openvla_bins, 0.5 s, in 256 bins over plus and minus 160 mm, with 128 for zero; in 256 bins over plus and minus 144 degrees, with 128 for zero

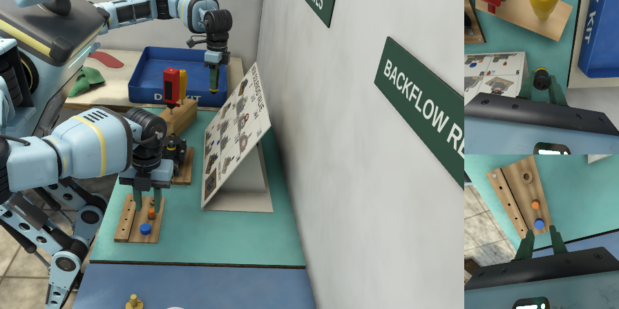R -195 120 937, -8 84 54, 100 9 0, 32. L -60 -243 1373, -8 84 54, 24 -51 83, 28. Base. Camera 703, 8 -84 -54

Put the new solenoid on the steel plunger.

128 128 128 128 128 128 73 93 149 72 129 111 117 0 128 128 128
